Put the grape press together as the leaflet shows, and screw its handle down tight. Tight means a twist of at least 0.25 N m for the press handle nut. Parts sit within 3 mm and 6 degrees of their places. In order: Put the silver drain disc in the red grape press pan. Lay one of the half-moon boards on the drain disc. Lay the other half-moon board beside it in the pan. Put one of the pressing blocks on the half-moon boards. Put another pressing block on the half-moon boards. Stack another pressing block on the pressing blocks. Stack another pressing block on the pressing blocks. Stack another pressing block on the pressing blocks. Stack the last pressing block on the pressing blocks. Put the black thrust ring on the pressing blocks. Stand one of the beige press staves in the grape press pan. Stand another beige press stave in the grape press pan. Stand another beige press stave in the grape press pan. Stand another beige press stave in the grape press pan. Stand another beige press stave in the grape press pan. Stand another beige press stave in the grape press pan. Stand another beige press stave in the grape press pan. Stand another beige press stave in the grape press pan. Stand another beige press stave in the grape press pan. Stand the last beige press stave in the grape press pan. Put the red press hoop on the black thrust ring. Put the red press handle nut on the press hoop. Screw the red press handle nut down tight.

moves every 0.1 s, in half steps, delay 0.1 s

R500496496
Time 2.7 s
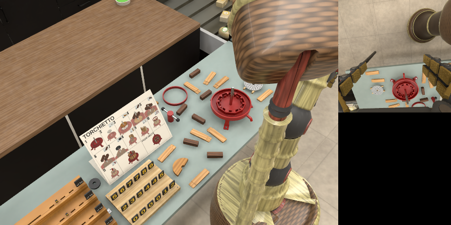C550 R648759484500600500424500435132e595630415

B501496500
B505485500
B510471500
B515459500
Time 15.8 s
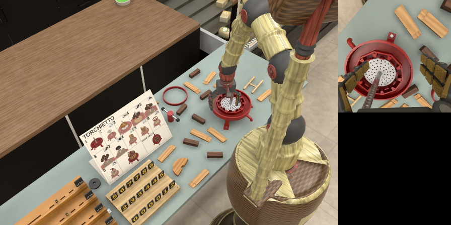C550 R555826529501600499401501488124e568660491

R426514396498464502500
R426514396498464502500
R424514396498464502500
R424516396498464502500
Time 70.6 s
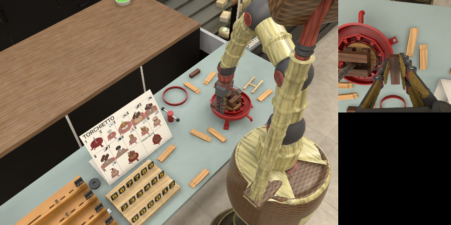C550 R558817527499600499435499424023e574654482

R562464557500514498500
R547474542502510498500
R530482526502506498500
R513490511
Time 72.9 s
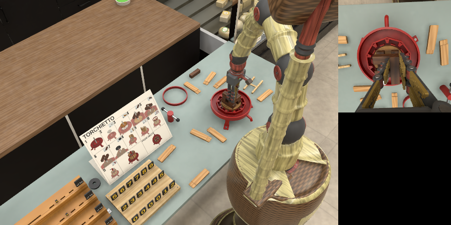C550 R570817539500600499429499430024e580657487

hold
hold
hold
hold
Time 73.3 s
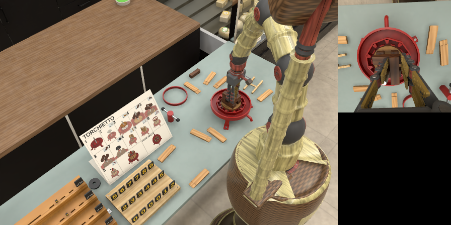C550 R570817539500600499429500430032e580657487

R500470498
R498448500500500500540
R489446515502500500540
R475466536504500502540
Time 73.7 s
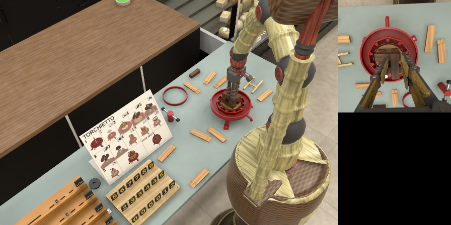C550 R569810540500600500429500430032e581653484

R455496569506500506540
R429514611511500509540
R491502507500500500500 B500500500
R492502505496496500495 B501500500
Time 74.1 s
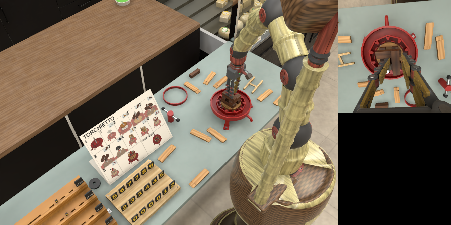C550 R569809541500600499426499433040e579655487

hold
hold
R497490514506494504500
hold
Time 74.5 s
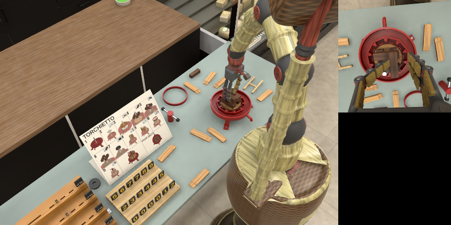C550 R568811540501600496425498433066e579655487

R495490512
R495492508
hold
R496496502
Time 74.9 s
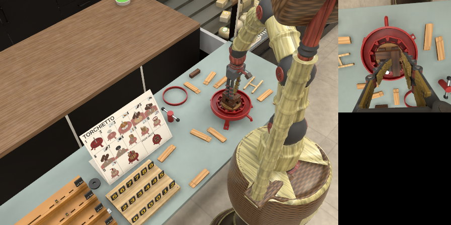C550 R569809541500600497426498433032e580653486

hold
R500498500
R502496500
R502496498
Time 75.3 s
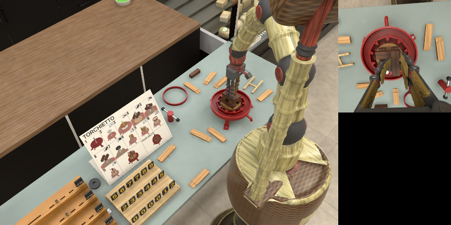C550 R569809541500600497427498432031e581653485

R502484496
R505462492
R509440489
R511430487
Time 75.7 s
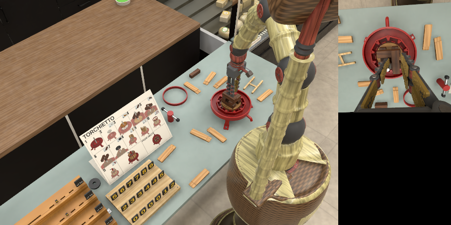C550 R570803540500600498427498432032e582649480

R498446506502500502540
R472482548504498502540
R452516583504496504540
R442538600506496506540
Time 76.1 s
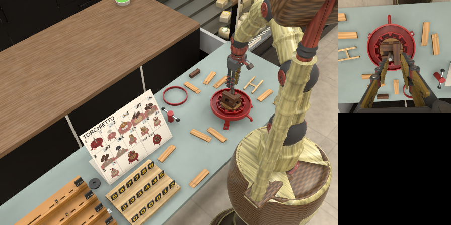C550 R567797546498600500428499431034e582646478

R442544604508498507540
R446546598510500507540
R447546594510500507540
R445548594510500507535
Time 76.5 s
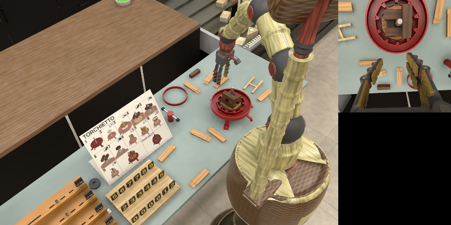C550 R555807569494600503429498430066e576659494

R442548598510500507500
R444552598510498507500
R444552598
R443552596508498505500
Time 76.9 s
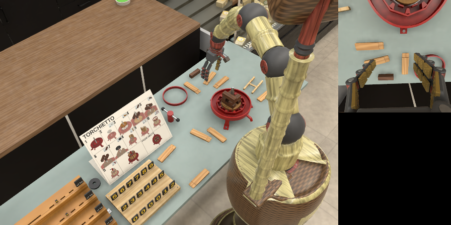C550 R543818590491599508429499429096e571675508

R443550596510498507500
R445550594510498507500
R447548592508498505500
R451546585508498505500
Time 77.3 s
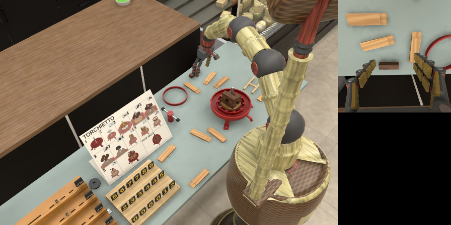C550 R531830611487599511430499428096e565697519

R461538569
R474524546506500504500
R484510525
R495500508
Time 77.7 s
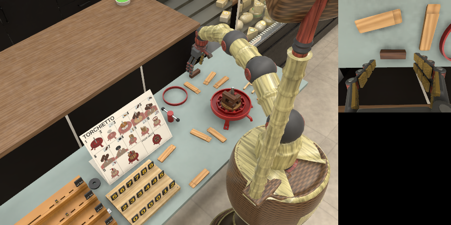C550 R523838626485598513431499428096e562720526

hold
hold
R500498498502500500500
hold
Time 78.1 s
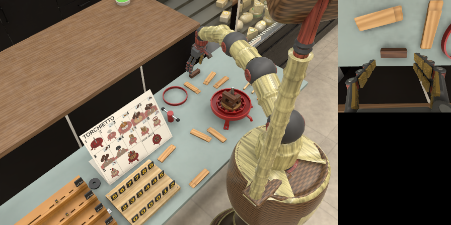C550 R523838626485598514431500428096e562720526

hold
R504514494500504500500
R507532492500508500500
R507544492500506500500
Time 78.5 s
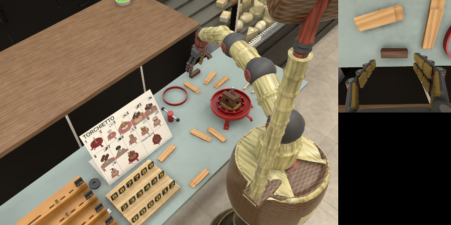C550 R524840626485598515429500429096e562721526

R502536498500504500473
R498530498
R496522500
R498510498502500500500
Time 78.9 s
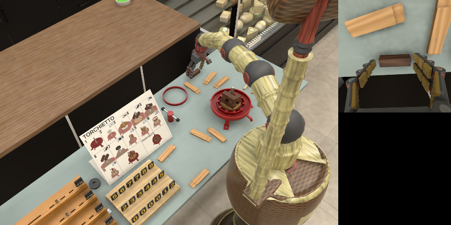C550 R524849626486598514428499431094e561729527

hold
hold
hold
hold
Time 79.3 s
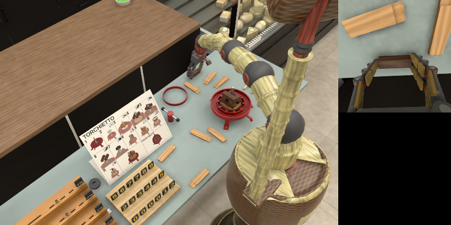C550 R524850626486598515428500431079e561731527

hold
hold
R500492494
hold
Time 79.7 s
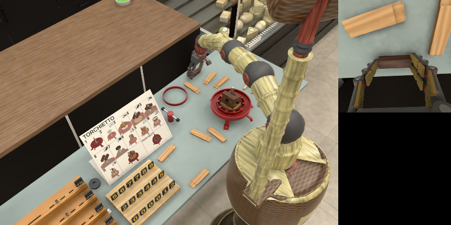C550 R524850626486598515428500431079e561731527

hold
hold
hold
R505470492500496500500
R511446483500490500500
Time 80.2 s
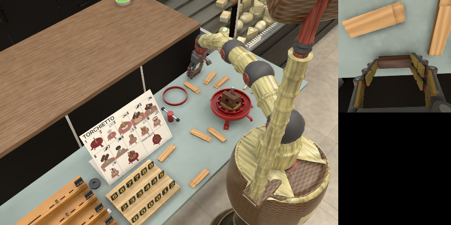C550 R524850626486598515428500431079e561731527

R533430462500470498500
R557436438498450496500
R572438425496440498500
R576440417496436498500
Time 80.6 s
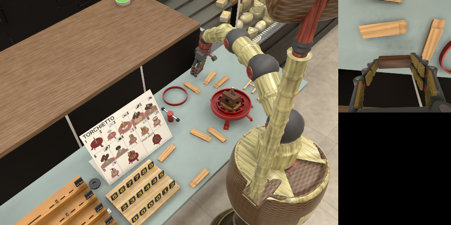C550 R530838619484598513444501417079e565712525

R577442414496434496500
R577444412496434496500
R577444410496436496500
R579446410498436498500
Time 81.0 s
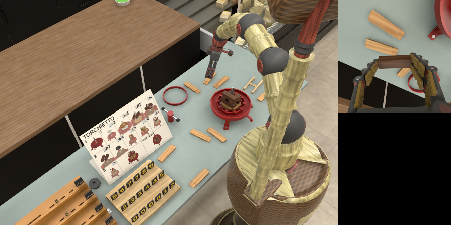C550 R547826602482598503488501401079e575692518

R579448410498434498500
R577452406498434498500
R574458399498438498500
R568466393496442500500
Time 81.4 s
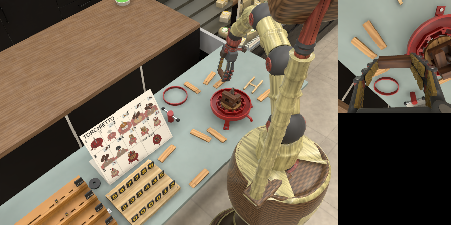C550 R563816582483599496535502406079e583676509

R552478394494452502500
R538488399494464502500
R522496417496476502500
R512500443496486502500
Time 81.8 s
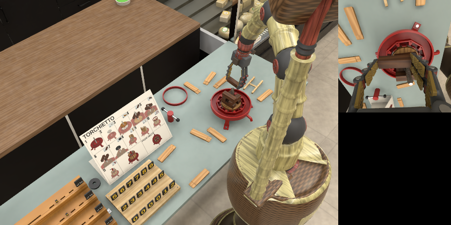C550 R575811558485598488567501425079e589663497

R506500470
R503500488498496500500
hold
R498496498500500500500
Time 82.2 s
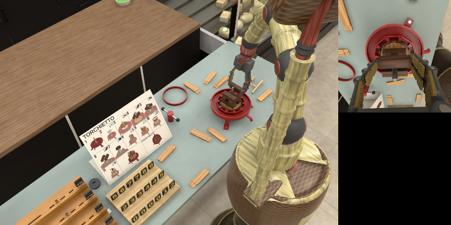C550 R576812553485598486570500429079e590663496

hold
R495506490
R491518485
R491524487
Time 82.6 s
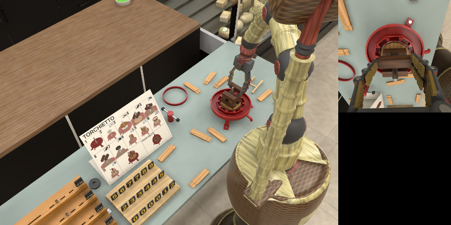C550 R576812553485598486570500429079e590663496

R494520494500500500513
R498510498
R500500498500500500500
hold
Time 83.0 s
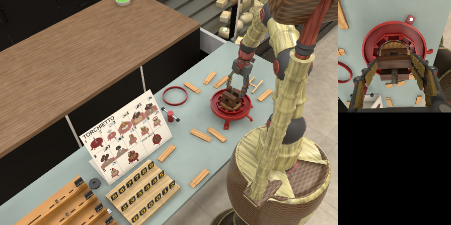C550 R574817552485598485570500429080e589666498

R500496496
hold
hold
hold
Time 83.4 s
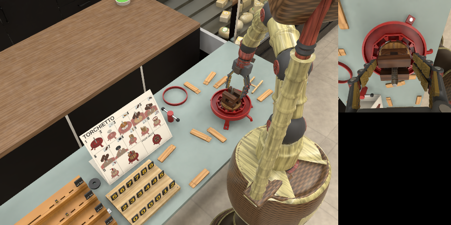C550 R574817552485598485570500429092e589666498

hold
hold
hold
R500498498
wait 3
R498496496500500500477
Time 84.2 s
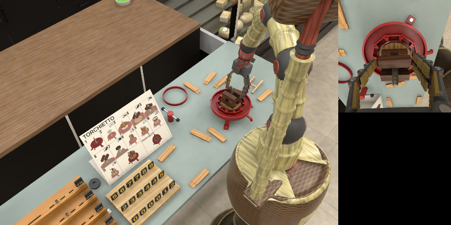C550 R574818552485598485570500429092e589666498

hold
hold
hold
hold
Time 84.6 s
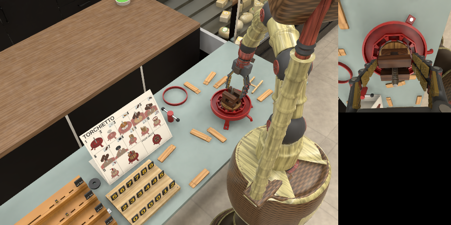C550 R574817552485598485570500429086e589666498

hold
hold
hold
hold
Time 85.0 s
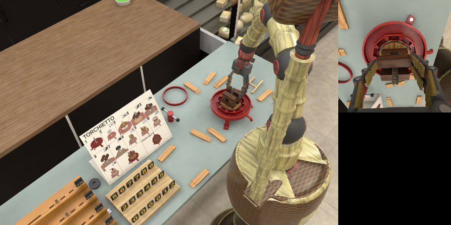C550 R574817552485598485570500429079e589666498

hold
R498496496500502500500
R496496494500504500513
hold
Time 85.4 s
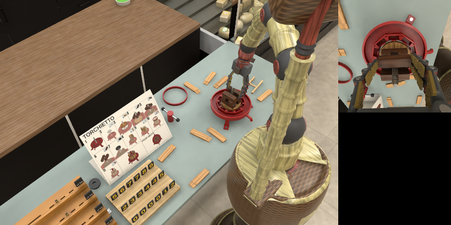C550 R574817552485598485569500428079e589666498

hold
hold
hold
hold
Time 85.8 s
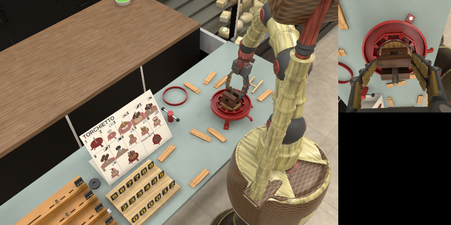C550 R574817551485598485569500428091e588666498

hold
hold
R502472500
R506446502502500500480
R502426498
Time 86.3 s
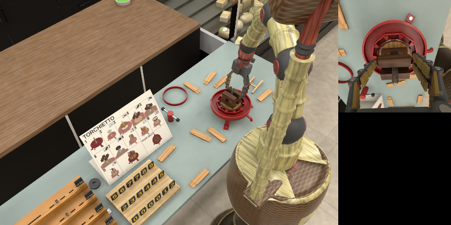C550 R574816551485598485569499428092e589665497

R489426481500502498500
R459438455500504498500
R427456426502504496500
R410474411502502496500
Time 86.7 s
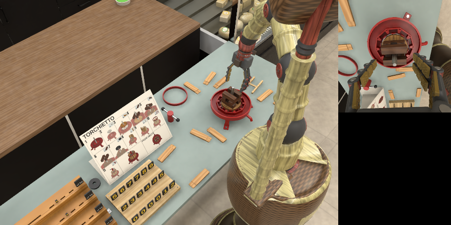C550 R571802548485598487568500426091e587655488

R407484409502498498500
R408490411502496498500
R410492411500494498500
R410492411500492500500
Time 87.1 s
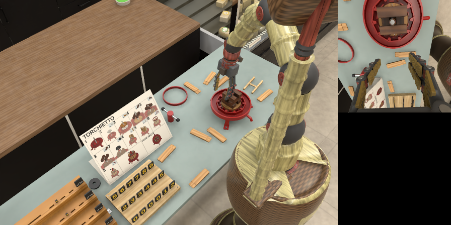C550 R549798527489599490568500427072e576646471

R408494413500492500500
R406494411500490502500
R404496413500488502500
R406496413498486502500
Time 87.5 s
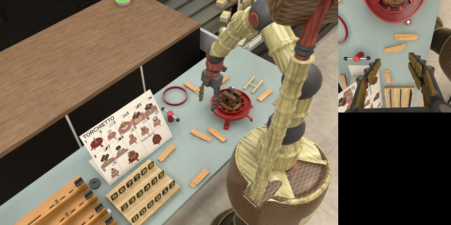C550 R531797511491599490572500431072e569644464

R404496415498486502500
R404496417498484504500
R404498417496484504500
R404498417496484504500
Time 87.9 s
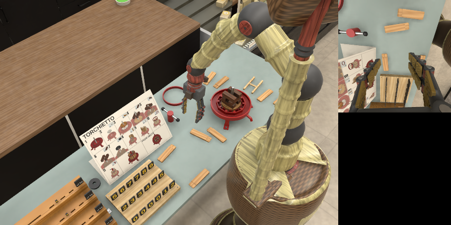C550 R511797493492599489579500439072e560644456

R404498419496484504500
R404500419496484504500
R402502420496484504500
R402502420496484504500
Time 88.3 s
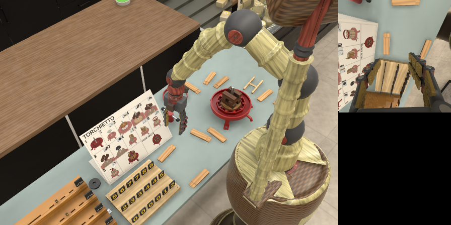C550 R489797476493599486586499448072e549646450

R399502424496486506500
R397504426496488506500
R397508426496488504500
R395510430496490504500
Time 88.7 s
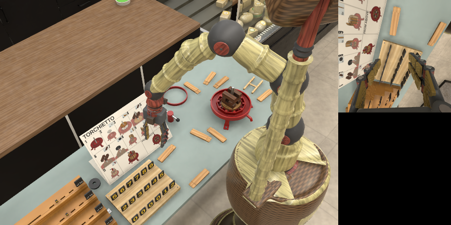C550 R468798460493598484591500458072e537651445

R393512434496492504500
R395516436496494504500
R392520440498496504500
R390524446500500502500
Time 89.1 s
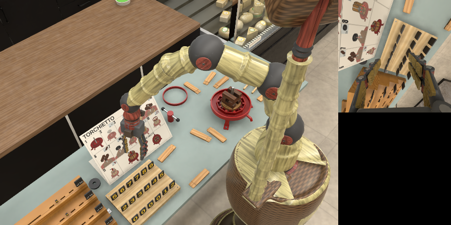C550 R445801445494598481593499463072e522659440

R387528451500506502500
R387536459502512502500
R388542469504518502500
R389550482506526500500
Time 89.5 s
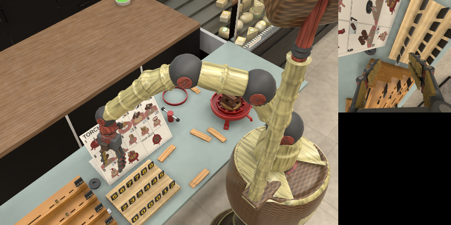C550 R420808435494598482592499460072e507674435

R394558494508532499500
R407564507510538497500
R423562516510540497500
R450550518508532497500
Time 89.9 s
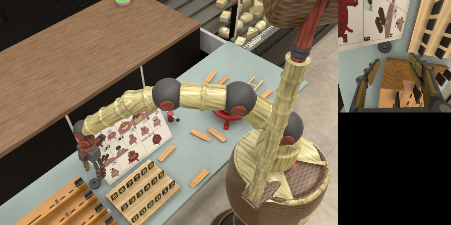C550 R395822433495599491578499438072e490702431

R475534516506522498500
R493516510
hold
hold
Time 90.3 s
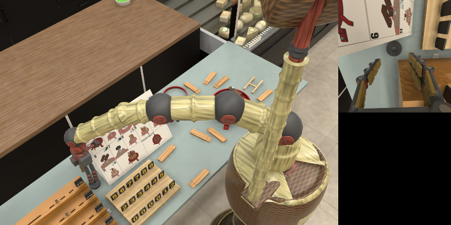C550 R390829436496600495570499428072e487710431

hold
hold
R502498500
R504508502
